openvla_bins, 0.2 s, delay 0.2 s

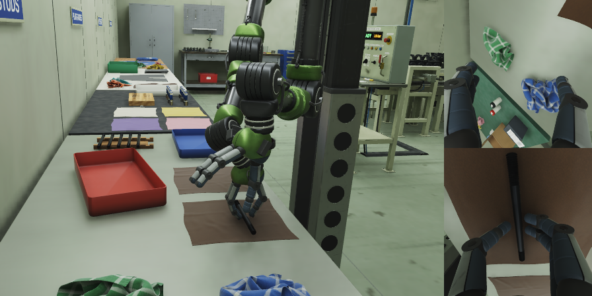R 64 177 1079, -4 96 29, -98 2 -21, 22, tips 0 -20 145, 12 19 147, -12 19 147. L 6 91 792, -51 86 -6, 67 45 59, 126, tips 0 75 145, 12 -74 147, -12 -74 147. Base. Camera 1316, 4 -96 -29

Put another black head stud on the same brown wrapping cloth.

128 118 126 127 126 134 43 128 128 128 128 128 128 128 128 128 128 128 128 128 128 128 255 128 128 128 128 128 128 128 128 128 128 128 128
